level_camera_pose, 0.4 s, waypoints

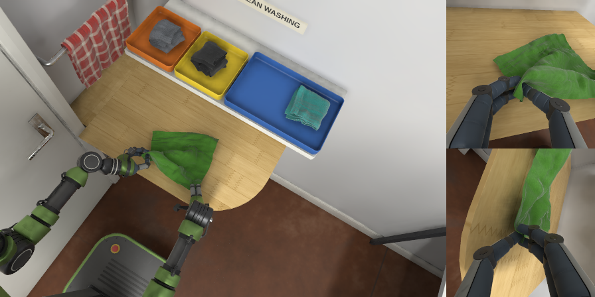R 27 1234 304, -7 61 79, -5 -79 61, 0, tips 0 -6 145, 12 4 147, -12 1 146. L -171 1213 430, 53 61 58, 74 0 -67, 0, tips 0 4 143, 12 -7 145, -12 -7 145. Base. Camera 1284, 11 93 36, 99 -11 0
R507808326493561579495421561000t500500500i500500500m500500500 L457803358553561558574500433000t500500500i500500500m500500500 B500500500

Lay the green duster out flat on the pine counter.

R506809325493562578494422562000t500517491i500485492m500489494 L457804357553562558574500433000t500490495i500508497m500508497
